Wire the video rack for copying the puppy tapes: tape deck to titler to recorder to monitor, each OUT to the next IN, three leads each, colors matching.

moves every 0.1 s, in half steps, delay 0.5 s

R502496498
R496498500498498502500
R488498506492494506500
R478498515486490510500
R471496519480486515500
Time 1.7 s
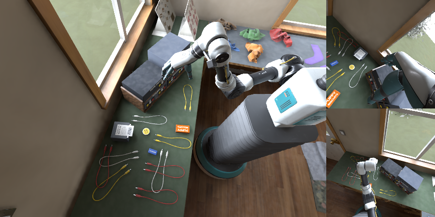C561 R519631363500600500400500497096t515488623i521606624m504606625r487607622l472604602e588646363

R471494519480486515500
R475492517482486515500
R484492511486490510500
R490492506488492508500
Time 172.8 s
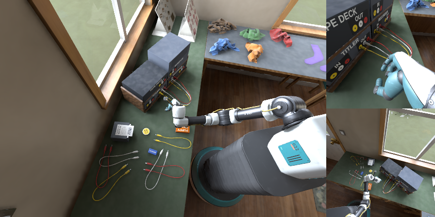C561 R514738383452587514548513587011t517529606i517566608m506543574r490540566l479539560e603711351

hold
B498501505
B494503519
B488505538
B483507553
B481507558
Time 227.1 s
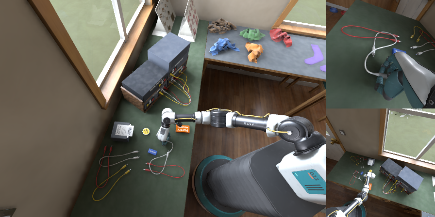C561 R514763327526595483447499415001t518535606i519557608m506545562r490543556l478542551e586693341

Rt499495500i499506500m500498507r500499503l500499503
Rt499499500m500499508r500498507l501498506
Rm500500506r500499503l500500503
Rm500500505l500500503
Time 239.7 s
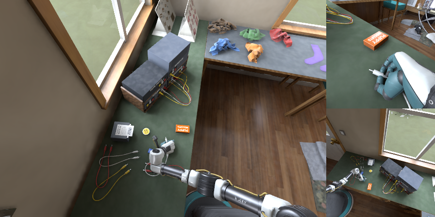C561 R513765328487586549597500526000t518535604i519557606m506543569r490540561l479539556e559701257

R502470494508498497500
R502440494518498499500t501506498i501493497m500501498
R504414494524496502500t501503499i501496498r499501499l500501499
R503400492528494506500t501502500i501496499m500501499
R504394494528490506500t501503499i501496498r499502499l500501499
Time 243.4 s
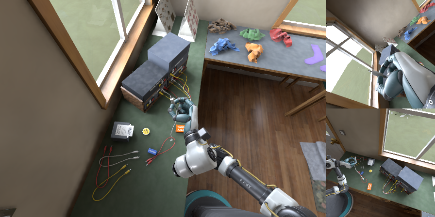C561 R510618323422511562563507578001t517535606i519557608m506545564r490543556l478542551e565681286

Rt501504498
R500496494500500500500
R502496494
hold
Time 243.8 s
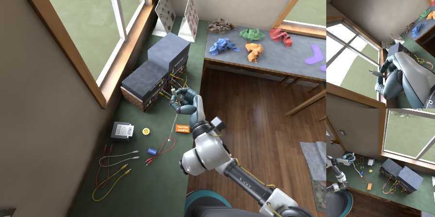C561 R510604323416508554555509583001t517535606i518557607m506545564r490543556l478542551e560673287

hold
hold
hold
hold
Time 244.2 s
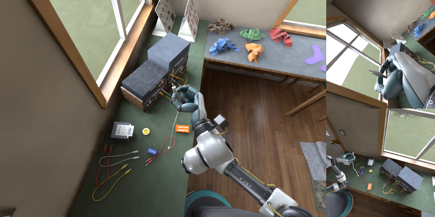C561 R510602323416507553554509584001t518535606i519557608m506545564r490543556l478542551e559672287

hold
hold
hold
hold
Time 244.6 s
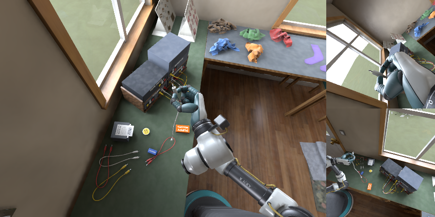C561 R510602323416507553554509584001t518535606i519557608m506545564r490543556l478542551e559672287

hold
hold
hold
hold
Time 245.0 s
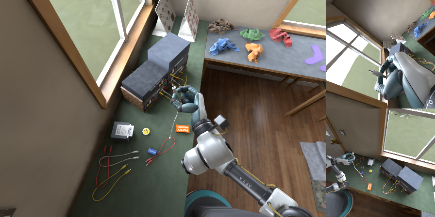C561 R510602323416507553554509584001t518535606i519557608m506545564r490543556l478542551e559672287

hold
hold
hold
hold
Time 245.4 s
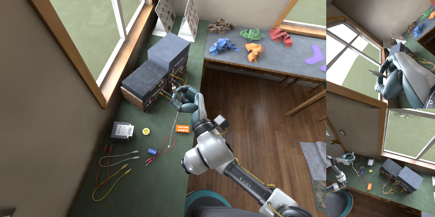C561 R510602323416507553554509584001t518535606i519557608m506545564r490543556l478542551e559672287

hold
hold
hold
hold
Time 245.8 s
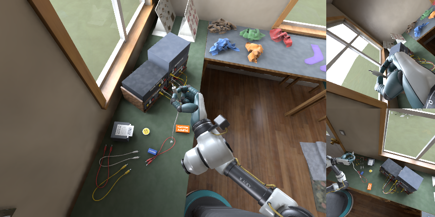C561 R510602323416507553554509584001t518535606i519557608m506545564r490543556l478542551e559672287

hold
hold
hold
B500499500
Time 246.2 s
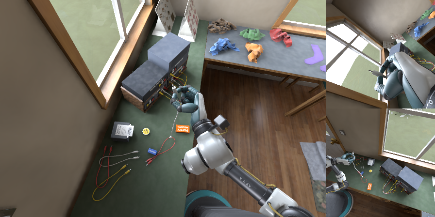C561 R510602323416507553554509584001t518535606i519557608m506545564r490543556l478542551e559672287

B498497501
B496494502
B494491502
B493487503
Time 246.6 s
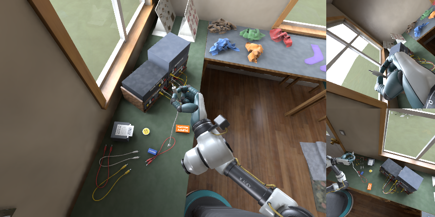C561 R510602323416507553554509584001t518535606i519557608m506545564r490543556l478542551e559672287

B491484504
B489482505
B488479505
B486477506
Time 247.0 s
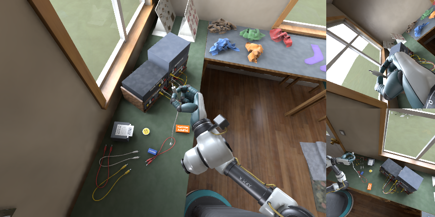C561 R510602324416507553554509584001t518535606i519557608m506545564r490543556l478542551e561672289

B485474506
R502496498 B483472507
B482469508
B481467509
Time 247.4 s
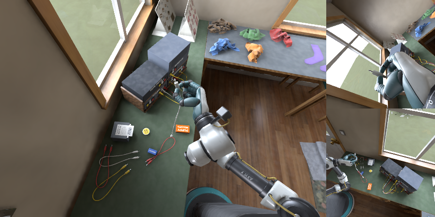C561 R512602329415507552553509584001t518535606i519557608m506545564r490543556l478542551e563672294

B480465509
B479464509
B478462509
B477461510
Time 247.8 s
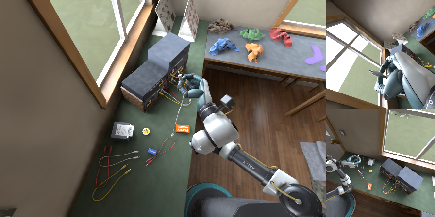C561 R516602337414507551551509585001t518535606i519557608m506545564r490543556l478542551e567672304

B476459510
B476458511
B476457511
B476458511
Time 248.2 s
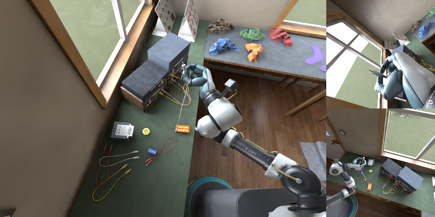C561 R520602349413507549549509587001t518535606i519557608m506545564r490543556l478542551e572672316

B475458510
B475457510
B475457511
B475458511
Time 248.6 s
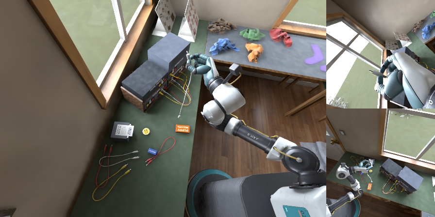C561 R525602363412507546547509588001t518535606i519557608m506545564r490543556l478542551e577672332

B476459511
B477460510
B477460510
B478462509
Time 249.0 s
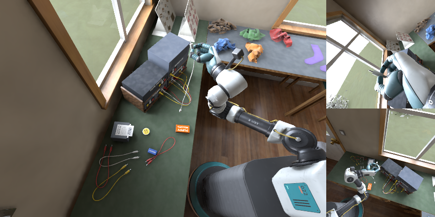C561 R529602378410507543544509589001t518535606i519557608m506545564r490543556l478542551e583672348

B479464509
B480466509
B481467509
B482469508
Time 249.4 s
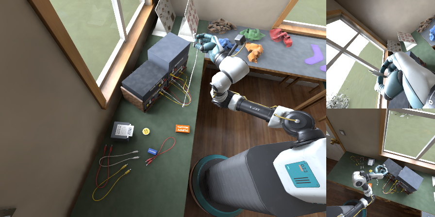C561 R534602393409507541541509591001t518535606i519557608m506545564r490543556l478542551e587672364

B483471507
B484474506
B486477506
B488479505
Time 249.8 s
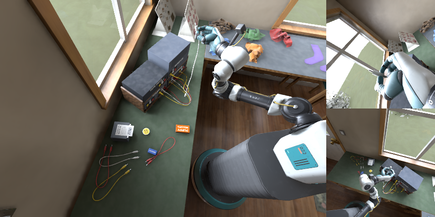C561 R537602406408507538539509592001t518535606i519557608m506545564r490543556l478542551e591672379

B490482505
B492485504
B493488503
B495491502
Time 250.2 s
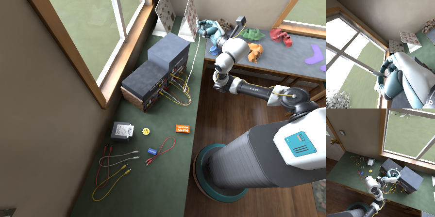C561 R539602416407507536537509593001t518535606i519557608m506545564r490543556l478542551e594672390

B496494501
hold
hold
hold
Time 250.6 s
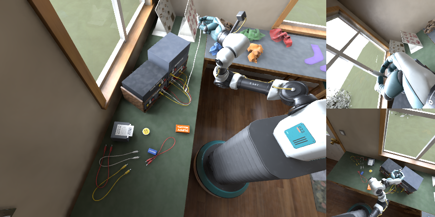C561 R541602423407507535535509593001t518535606i519557608m506545564r490543556l478542551e596672397

hold
hold
hold
hold
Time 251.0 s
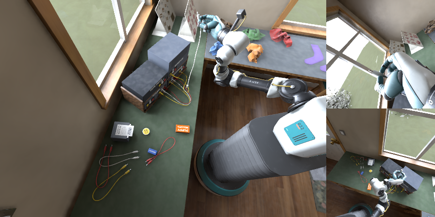C561 R541602425406507534535509593001t518535606i519557608m506545564r490543556l478542551e596672400

hold
hold
hold
hold
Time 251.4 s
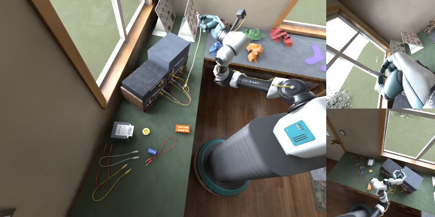C561 R541602425406507534535509593001t518535606i519557608m506545564r490543556l478542551e597672401

hold
hold
hold
hold
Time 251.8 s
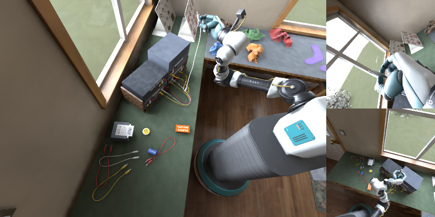C561 R541602425406507535535509593001t518535606i519557608m506545564r490543556l478542551e597672401

hold
hold
hold
hold
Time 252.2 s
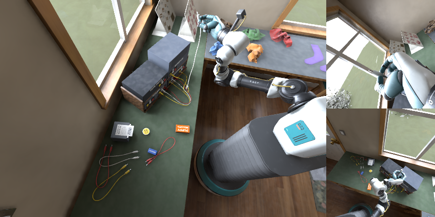C561 R541602425406507534535509593001t518535606i519557608m506545564r490543556l478542551e597672401

hold
hold
hold
hold
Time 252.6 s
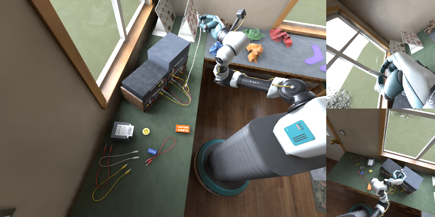C561 R541602425406507535535509593001t518535606i519557608m506545564r490543556l478542551e597672401

hold
hold
hold
hold
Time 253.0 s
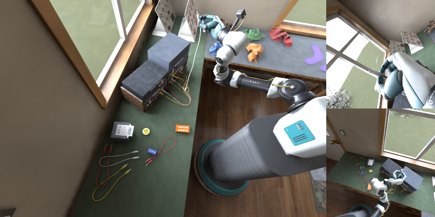C561 R541602425406507534535509593001t518535606i519557608m506545564r490543556l478542551e597672401

hold
hold
hold
hold
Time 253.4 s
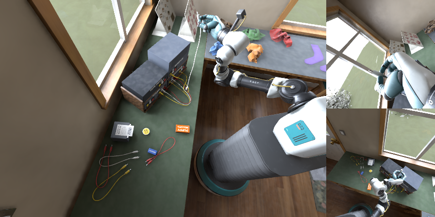C561 R541602425406507534535509593001t518535606i519557608m506545564r490543556l478542551e597672401

R501496494
R489496476502496502500
R472496454502492502500
R452496426502486500500
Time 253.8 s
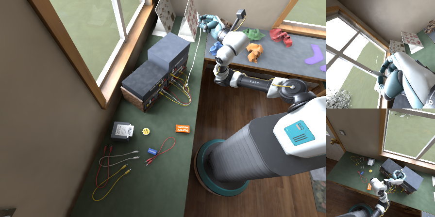C561 R541602425406507534535509593001t518535606i519557608m506545564r490543556l478542551e597672401

R440498409502482498500
R434502398501478496500
R434504398499478496500
R436506400497480495500
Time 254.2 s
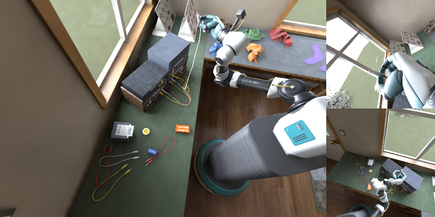C561 R540602424406507534534509594001t518535606i519557608m506545564r490543556l478542551e596673399

R437508402494484497500
R436512400494492499500
R434514398
R432518397500506502500
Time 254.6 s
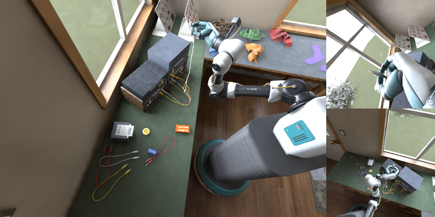C561 R529603408403507524524507597001t518535606i519557608m506545564r490543556l478542551e585676376

R432518395506510503500
R434518398514508504500
R434520398520502505500
R435526402520494505500
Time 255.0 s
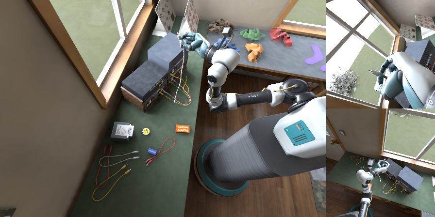C561 R516605389401510513514510598001t518535606i519557608m506545564r490543556l478542551e580675353

R440538411518488503500t501505498i501495497
R462562444512488500500t501506498i501494497m500500499
R486582484507492497500t501507497i501493496
R516586531501498496500t501504499i500496498
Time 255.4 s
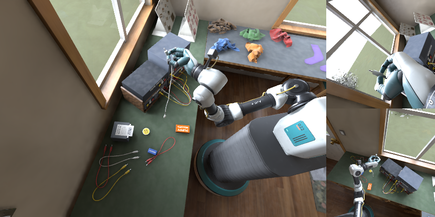C561 R501610367402508519519506598001t518535606i519557608m506545564r490543556l478542551e583674332

R540578562496502497500
R553570580494504497500
R557568585493504495500m500500501
R557566585491504491500t501505498i501495497
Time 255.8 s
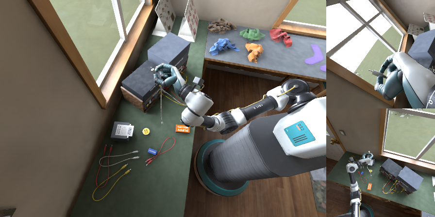C561 R491617353401506514514496599001t518535606i519557607m506545563r490543556l478542551e585676327

R555566583490504488500
R555564581488506486500
R555566581488508482500t501506497i501494497m500500499
R555566579489510480500t501507496i501493496
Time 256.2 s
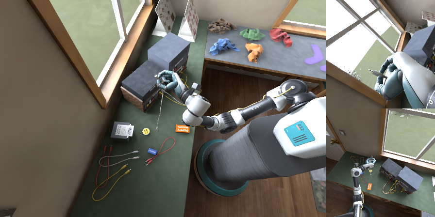C561 R496633363401508514514497599001t518535606i518557608m506545563r490543556l478542551e592690334

R555566579487510480500t501508496i501492496
R555568579484512482500t501509496i502491495
R558568577484514482500
R556570575484514482500
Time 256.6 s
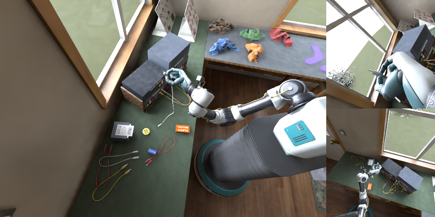C561 R506647379402515515516503599001t518535606i518557608m506545564r490543556l478542551e600701348

R556572573484514482500
R557574571485514480500
R559576571485516480500
R557574569485516478500
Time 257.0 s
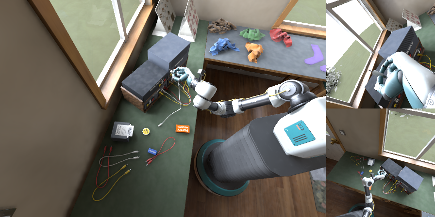C561 R517661395406529519523509597000t518535605i518557608m506545563r490543556l478542551e608706366

R555576566487518478500
R555576566488520474500
R555578565490520472500
R551578566488520470500
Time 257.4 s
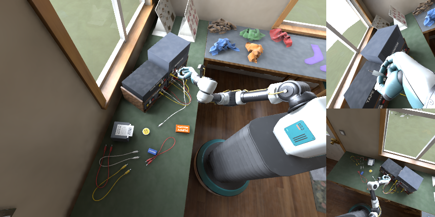C561 R529678411413544524534516593000t518535606i519557608m506545563r490543556l478542551e622704391

R543582565486518472500
R519584565477514475500
R495584564469508479500
R469576558462502486500
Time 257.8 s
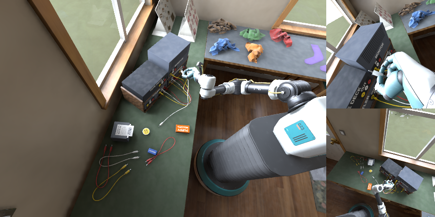C561 R538692423422556529545518587000t518535606i519557608m506545563r490543556l478542551e631698405

R457564548460496494500
R454550536464494499500
R464536525470492500500
R473524516478494499500
